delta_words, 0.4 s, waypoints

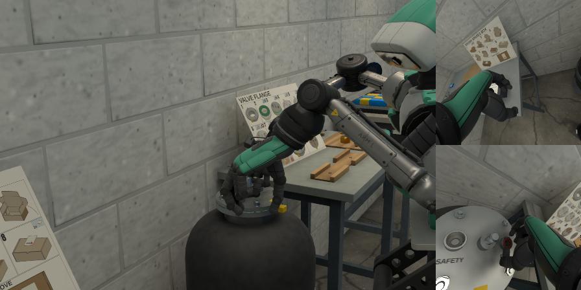R 107 528 1487, 0 100 0, -50 0 86, 17, tips 17 24 107, 17 69 108, 7 43 73, -10 41 64, -22 40 57. L 57 336 838, 1 100 1, 99 -1 -16, 44, tips 15 -17 125, 24 -76 125, 6 -77 125, -10 -40 66, -22 -39 60. Base. Camera 567, -1 26 97, 100 3 0

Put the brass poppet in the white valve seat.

R up 70 open 1t500500500i500500500m500500501r500499502l501499502 L right 0 close 1t500500500r500500500l500500499
